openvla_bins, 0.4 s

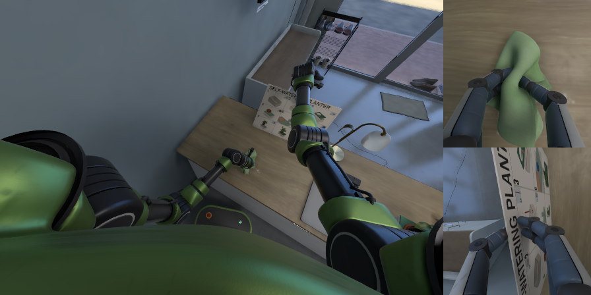R 462 -282 857, 29 46 84, -52 81 -27, 2, tips 0 -8 145, 12 9 147, -12 14 147. L 166 74 935, 26 -3 97, 82 54 -20, 9, tips 0 9 144, 12 -14 149, -12 -20 144. Base. Head 11 62. Camera 886, 0 -47 -88

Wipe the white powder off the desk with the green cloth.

128 128 128 128 128 128 0 128 128 128 128 128 128 128 128 128 184 161 111 128 128 128 0 128 128 128 128 128 128 128 128 128 128 128 128 128 128
